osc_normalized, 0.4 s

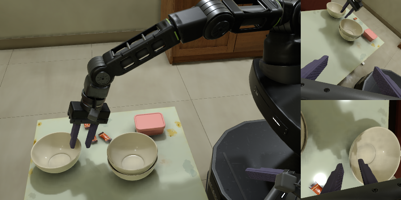R 754 -40 65, 33 7 -94, 92 20 33, 38. L 405 304 211, 36 -69 -63, -79 -59 19, 110. Camera 658 659 775, -14 -77 -62, -99 17 1

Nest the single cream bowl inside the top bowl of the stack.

[0.003, 0.004, -0.018, -0.004, -0.009, -0.002, 1.00, 0.000, 0.000, 0.000, 0.000, 0.000, 0.000, -1.00]
